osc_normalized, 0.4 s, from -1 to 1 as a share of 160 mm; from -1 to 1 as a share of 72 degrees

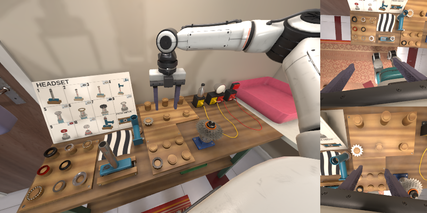R 469 -238 161, -1 -1 -100, -38 -92 1, 73. L 304 154 385, 0 0 -100, 0 -100 0, 128. Base. Camera 146 -39 475, 68 -35 -64, -46 -89 0

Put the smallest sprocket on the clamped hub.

[0.374, 0.323, -0.197, 0.002, 0.001, -0.150, -0.14, 0.000, 0.000, 0.000, 0.000, 0.000, 0.000, -1.00, 0.000, 0.000, 0.000]
